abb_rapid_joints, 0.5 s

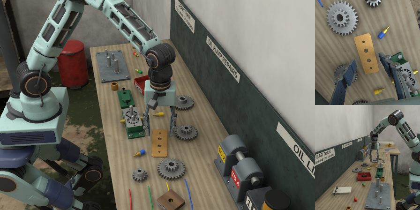R joints -21 32 -59 102 31 64 48, 463 -182 62, -1 0 -100, -99 10 1, 68. Torso joints 252. Base. Camera 387 -1051 814, 6 80 -60, 100 -8 0
MoveAbsJ [-21.3,32.3,-59.0,102.0,30.6,63.9,47.8], vmax, fine, tool0;
g_MoveTo 67.8;
Set_torso [251.8];
Set_base [0.0,0.0,0.0];

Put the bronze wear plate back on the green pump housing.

MoveAbsJ [-20.3,34.1,-57.4,104.2,33.0,60.4,46.0], vmax, fine, tool0;
g_MoveTo 63.8;
Set_base [0.1,0.1,0.0];
